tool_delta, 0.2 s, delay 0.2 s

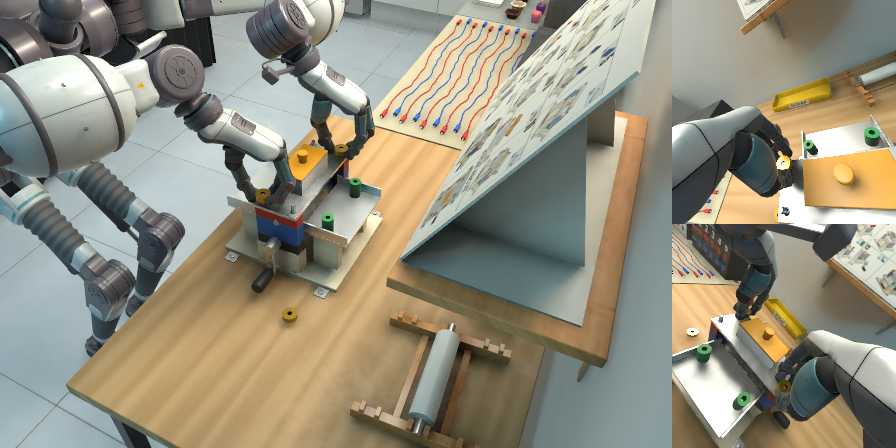R -127 632 758, 0 100 -2, 99 0 -12, 17, tips 21 41 152, 35 78 154, 8 79 154. L 14 632 897, -2 100 -1, -100 -1 8, 18, tips 21 -40 153, 34 -79 154, 8 -78 153. Base. Camera 1607, 1 68 73, 100 -1 0

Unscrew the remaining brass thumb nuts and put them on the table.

R499502500499501517503t501498499i500503500m500503500 L500497499500498520504t500501499i500497500m500497500 B500500500
